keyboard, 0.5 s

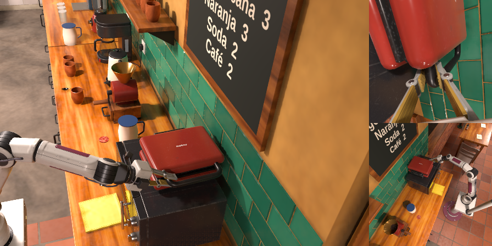R 16 1040 1024, 78 49 39, 45 -87 19, 22. Camera 1395, 4 60 80, 100 -7 0

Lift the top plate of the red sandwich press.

> a1 r36 w4 k5 q2 l5 x8
